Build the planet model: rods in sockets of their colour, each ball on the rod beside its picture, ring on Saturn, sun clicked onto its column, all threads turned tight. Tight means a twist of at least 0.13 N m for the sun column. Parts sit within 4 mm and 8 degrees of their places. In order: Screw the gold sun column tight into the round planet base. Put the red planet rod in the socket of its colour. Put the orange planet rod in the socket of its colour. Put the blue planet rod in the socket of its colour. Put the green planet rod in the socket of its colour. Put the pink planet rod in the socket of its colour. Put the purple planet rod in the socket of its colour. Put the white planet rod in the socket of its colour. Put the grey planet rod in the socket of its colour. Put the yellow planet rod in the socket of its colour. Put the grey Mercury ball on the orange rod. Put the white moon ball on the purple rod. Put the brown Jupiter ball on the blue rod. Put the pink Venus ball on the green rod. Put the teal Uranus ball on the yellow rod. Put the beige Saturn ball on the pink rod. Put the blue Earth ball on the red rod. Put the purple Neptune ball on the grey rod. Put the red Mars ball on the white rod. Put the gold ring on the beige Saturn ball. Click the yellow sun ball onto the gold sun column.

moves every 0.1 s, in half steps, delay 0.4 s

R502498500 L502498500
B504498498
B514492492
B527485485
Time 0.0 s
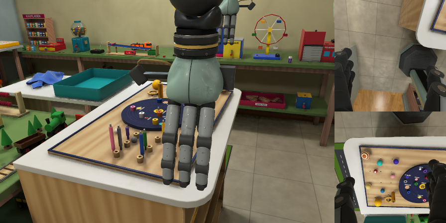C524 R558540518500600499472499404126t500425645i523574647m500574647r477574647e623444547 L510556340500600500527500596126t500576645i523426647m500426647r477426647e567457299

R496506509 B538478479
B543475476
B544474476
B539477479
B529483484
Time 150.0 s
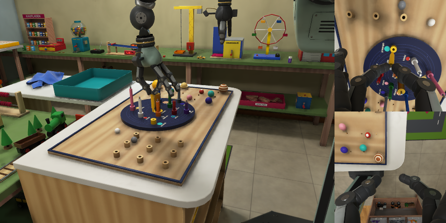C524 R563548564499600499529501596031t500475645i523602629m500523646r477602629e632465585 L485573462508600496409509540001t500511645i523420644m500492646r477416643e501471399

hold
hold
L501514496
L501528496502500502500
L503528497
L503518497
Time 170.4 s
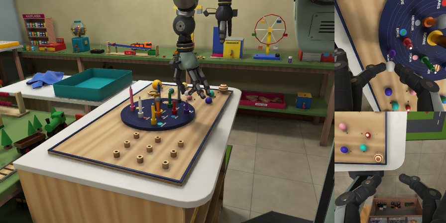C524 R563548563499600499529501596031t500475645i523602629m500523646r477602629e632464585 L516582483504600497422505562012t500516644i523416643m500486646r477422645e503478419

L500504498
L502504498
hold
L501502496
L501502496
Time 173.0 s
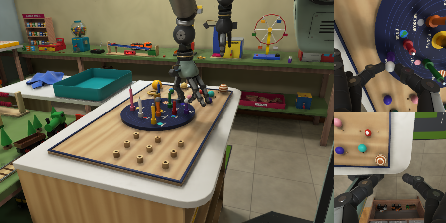C524 R563564558500600500529500596045t500468645i523602629m500531646r477602629e626469586 L516589483503600497422504562014t500516644i523411640m500484646r477423645e503483421

R503544484e480530500 L486438432502500500500m500496500r500486492
R502520488e492522500 L480440410i500493495r500487491
Re496510499 L480446402r500490493
L480450402500500500500i500491492r500492495
L478454403500500502500i500493494r500495497e507468399
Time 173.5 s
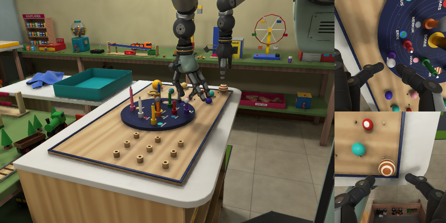C524 R563588551500600501528499596054t500463645i523602629m500535646r477602629e616482587 L515582480503600497422504562023t500520644i523410639m500480646r477417642e502478417

L478456403r500495496e515470401
L478456401500500500500e522472394
L479458399500500500500r500496497e534464399
R500498498 L477458399500500502500e540468400
L478458401500500502500e541486402
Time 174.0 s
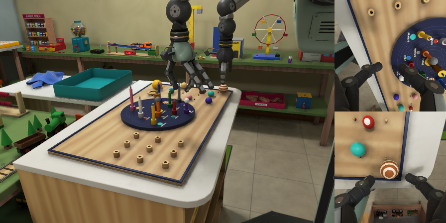C524 R563591549499600501528499596054t500463645i523602629m500535646r477602629e615484588 L509567455502600498422502562027t500523645i523400631m500478646r477400632e501468388

L478458401r500499499e543502403
L479460399500500500500e551504406
L477464399e557496416
L480468404500500502500e554502428
L481474414
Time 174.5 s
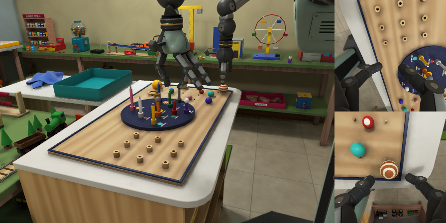C524 R563591550499600501528499596054t500463645i523602629m500535646r477602629e615484588 L503556428500600499422501562027t500523645i523397629m500478646r477398629e511461359

L486488434
L491500457e518514475
L496504479e508500491
hold
L502498500
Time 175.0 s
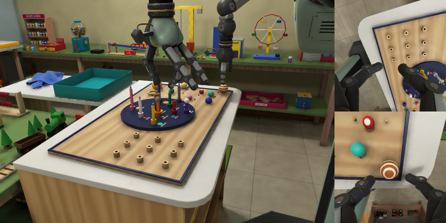C524 R563591549499600501528499596054t500463645i523602629m500535646r477602629e615484588 L497547404500600501422500562027t500523645i523397629m500478646r477397629e526463336

hold
hold
hold
R505522497500500498500e490518500
R505542497e484536499
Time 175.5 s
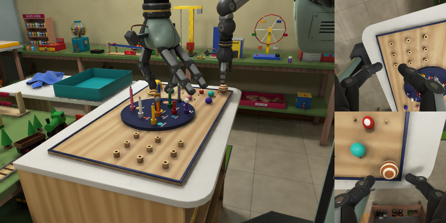C524 R563591550500600502528499596054t500463645i523602629m500535646r477602629e615484588 L495547396500600500422500562027t500523645i523397629m500478646r477397629e528465332

R504544499
R502532498502500500500
R502518498
R502510498
hold
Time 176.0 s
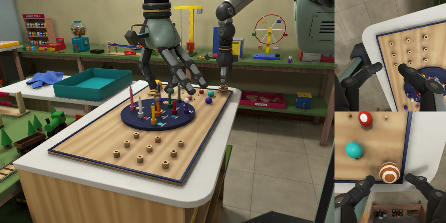C524 R564596549501600502528498596054t500463645i523602629m500535646r477602629e614488588 L495547396500600500422500562027t500523645i523397629m500478646r477397629e528465332

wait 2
Rt500503500m500497500
Rt500505500m500495500
hold
Rt500505500m500496500
Rt500505500m500496500
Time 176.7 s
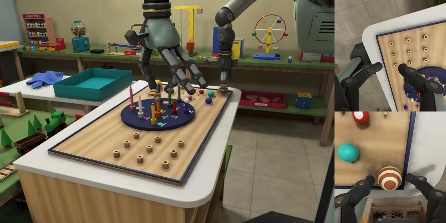C524 R564601549501600503528497596054t500463645i523602629m500535646r477602629e612491587 L495547396500600500422500562027t500523645i523397629m500478646r477397629e528465332

Rt500505500m500496500
Rt500505500m500496500
Rt500501500m500499500
Rt500505498i500499501m500492498r500499501
Rt500509497i500495504m500484496r500495504
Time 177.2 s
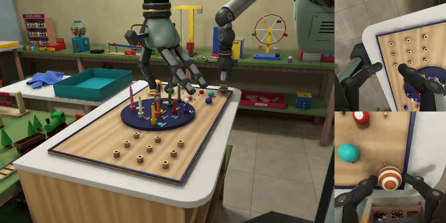C524 R564601549501600503528497596042t500469645i523602629m500529646r477602629e612491587 L495547396500600500422500562027t500523645i523397629m500478646r477397629e528465332

Rt500513496i500494505m500480494r500494505
Ri500494505r500494505
R498486498t500513497i500494505m500481494r500494505
R493466494i500493505r500493505
R474450486i500493504r500493504
R449444473i500493504r500493504
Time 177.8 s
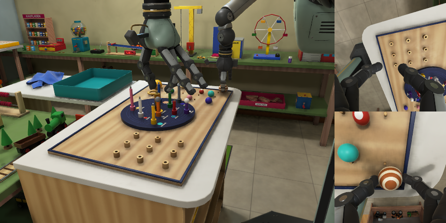C524 R564601549501600503528497596038t500472645i523600631m500527646r477600631e612491587 L495547396500600500422500562027t500523645i523397629m500478646r477397629e528465332

R428446464i500493504r500493504
R422452461i500493504r500493504
R420454461i500493504r500493504
R420456461i500493503r500493503e422470461
R420456461e424466455
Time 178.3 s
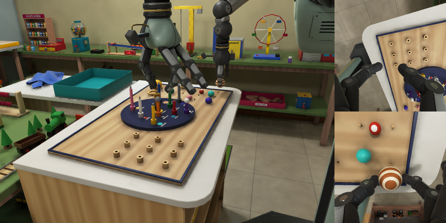C524 R557592546500600502528498596037t500472645i523589639m500526646r477589639e607487586 L496547396500600500422500562027t500523645i523397629m500478646r477397629e528465332

R422458461e427456448
R420460461e432458445
R420460463e438470446
R422460463
R420460461e440472434
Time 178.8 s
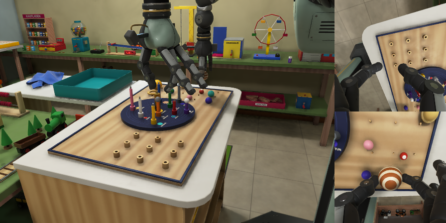C524 R537581536501600502528498596037t500472645i523580644m500526646r477580644e587479577 L495547396500600500422500562027t500523645i523397629m500478646r477397629e528465332

R419462460e442466426
R418464462e443476422
R420466463
R426472464
R441484471
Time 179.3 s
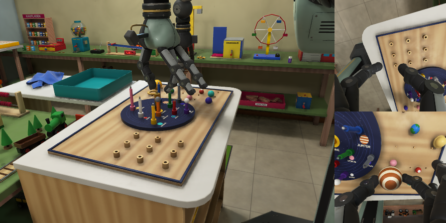C524 R513569524501600502528498596037t500472645i523578644m500526646r477578644e570469561 L495547396500600500422500562027t500523645i523397629m500478646r477397629e528465332

R459498481
R476506489
R493508496
R502506502
R503504503
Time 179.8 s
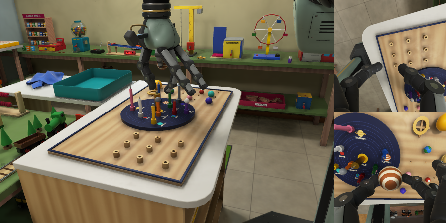C524 R493561515501600502527498596037t500472645i523578644m500526646r477578644e556466542 L495547396500600500422500562027t500523645i523397629m500478646r477397629e528465332

R504502501
hold
hold
hold
hold
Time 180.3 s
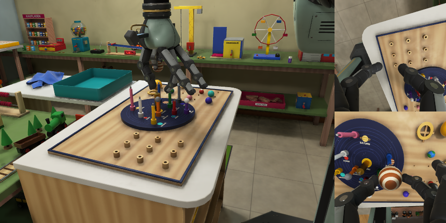C524 R488563513501600502527498596037t500472645i523578644m500526646r477578644e554468538 L495547396500600500422500562027t500523645i523397629m500478646r477397629e528465332

hold
R505498503
hold
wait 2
R502530500t500518494i500500501m500473490r500500501
R502558500502500500500t500519494m500472489
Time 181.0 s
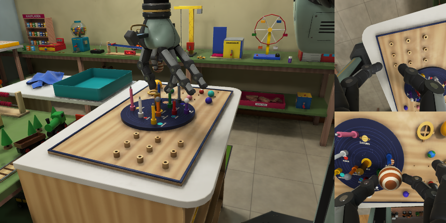C524 R488564513501600502527498596037t500472645i523578644m500526646r477578644e554468538 L495547396500600500422500562027t500523645i523397629m500478646r477397629e528465332

R504552501m500471489
R502526500500500500500t500519494
R502510500
R504506501
R504504501
R504504501
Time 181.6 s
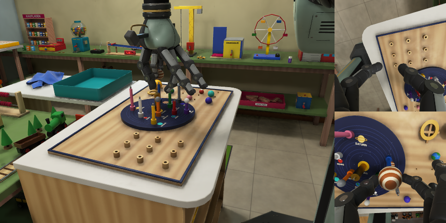C524 R488572513501600503527497596036t500472645i523579645m500526646r477579645e553473538 L495547396500600500422500562027t500523645i523397629m500478646r477397629e528465332

hold
hold
hold
R504504501t500528489i500501499m500459480r500501499
R504510501t500533485m500453473r500500499
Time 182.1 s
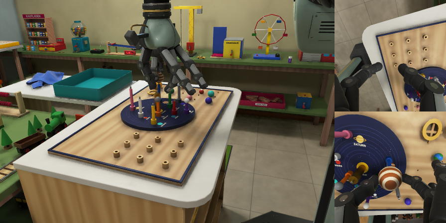C524 R488575513501600503527497596036t500472645i523578645m500526646r477578645e552474538 L495547396500600500422500562027t500523645i523397629m500478646r477397629e528465332

R503512503t500534485i500500499m500453473
R503512503i500499500
R503514503m500452472
R504514501
hold
hold
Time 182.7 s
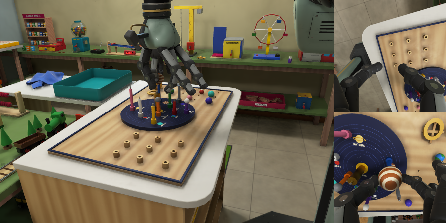C524 R489576513501600502527497596035t500473644i523579645m500526646r477578645e552475538 L495547396500600500422500562027t500523645i523397629m500478646r477397629e528465332

hold
R503506503t500518494m500473490
R503502503t500499500m500499500
Rm500500501
Rt500499500m500499500
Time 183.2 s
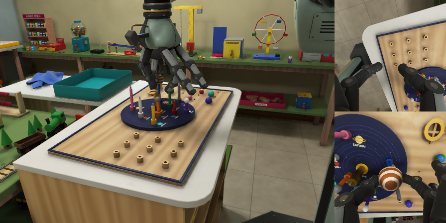C524 R488577513501600503528497596035t500473644i523578645m500526646r477578644e552476538 L495547396500600500422500562027t500523645i523397629m500478646r477397629e528465332

R506500501m500499500
R506494501t500499500i500502499m500500499r500502499
R504476501t500495500i500505498m500504500r500504498
R507454504t500492500i500512494m500507500r500514493
R531440517i500514492r500515492
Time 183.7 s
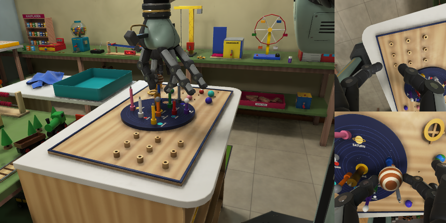C524 R488577513501600503527497596039t500471644i523578645m500528647r477578644e552476538 L495547396500600500422500562027t500523645i523397629m500478646r477397629e528465332

R561440531498502500500t500496500i500513492m500504500r500517489
R582450546496502501500i500512492r500511492
R590464550i500509493r500509493
R588478549496502501500i500508494
R577490541
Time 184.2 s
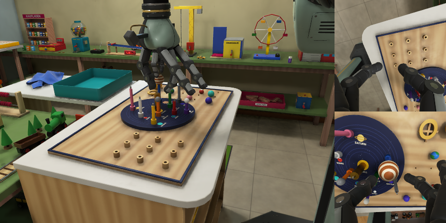C524 R489571513501600503527497596048t500466644i523585641m500532646r477586641e555470541 L495547396500600500422500562027t500523645i523397629m500478646r477397629e528465332

R559504529
R535514518498500500500
R517512508
hold
R502500500
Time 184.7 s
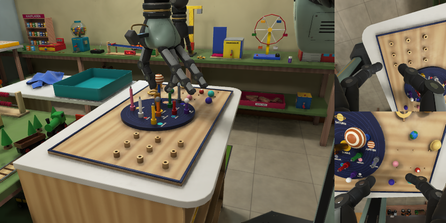C524 R513560526499600500529501596053t500464644i523602630m500535646r477602630e573464562 L495547396500600500422500562027t500523645i523397629m500478646r477397629e528465332

hold
hold
hold
B501500505
B503500519
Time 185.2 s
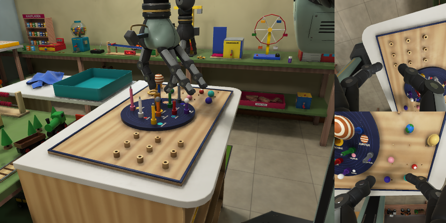C524 R517563528499600499529501596053t500464644i523603629m500535646r477602630e577465566 L495547396500600500422500562027t500523645i523397629m500478646r477397629e528465332

B506501536
B507501545
B507501543
B505501531
hold
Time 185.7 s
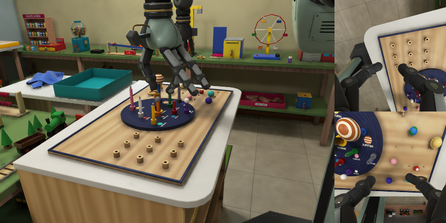C524 R515563526499600499527501596053t500464644i523603629m500535646r477602630e573466565 L496547393500600500420500560027t500523645i523397629m500478646r477397629e530465330

hold
hold
hold
hold
hold
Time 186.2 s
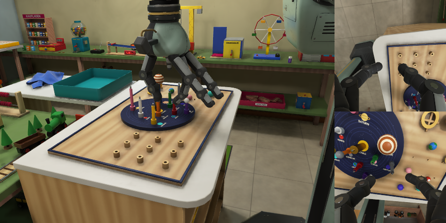C524 R502563512500600499515501599053t500464644i523603629m500535646r477602630e555465558 L499548378500600500413500550027t500523645i523397629m500478646r477397629e542465320

hold
hold
hold
R519514514t500502500m500498500
R537532526502500500500t500504500m500495500
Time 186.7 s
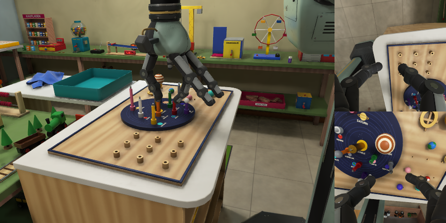C524 R502563513500600499515501599053t500464644i523603629m500535646r477602630e556466559 L500547378500600500414500550027t500523645i523397629m500478646r477397629e542465320

R555548540
R562556546502500500500t500504500m500495500
R562566546502500498500t500504500m500495500
R555572540502500498500t500504500m500495500
R541578529502500500500t500504500
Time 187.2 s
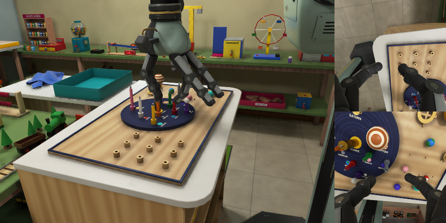C524 R507567516500600500515500599049t500466644i523603629m500533646r477602630e558467562 L500547378500600500414500550027t500523645i523397629m500478646r477397629e542465320

R529578518502500500500t500504500m500494499
R516564510t500513497i500497502m500480494r500496503
R507542504502500500500t500501500i500500499m500501500r500501499
R504522501t500499501i500501499
hold
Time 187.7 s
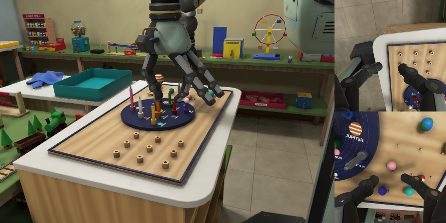C524 R520587527500600502515498599038t500471644i523603629m500526646r477602630e565477571 L500547379500600500414500550027t500523645i523397629m500478646r477397629e542465320

Rm500505501
hold
hold
hold
R500498500
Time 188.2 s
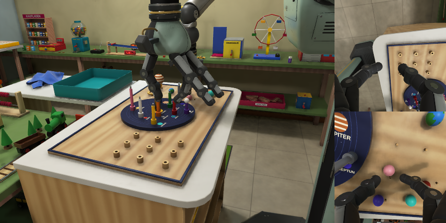C524 R522595528500600503515497599034t500473645i523603629m500525646r477602629e564484571 L500547378500600500414500550027t500523645i523397629m500478646r477397629e542465320

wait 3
R502514498
R502530498
R502534500
R500528500
R502518500
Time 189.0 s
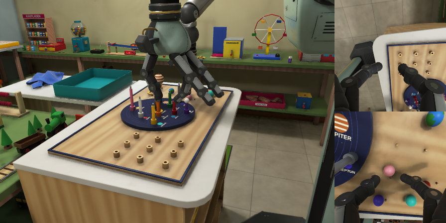C524 R521595528500600503515497599035t500473645i523603629m500526646r477603629e564483571 L500547379500600500414500550027t500523645i523397629m500478646r477397629e542465320

R502510500
hold
R502500500
hold
hold
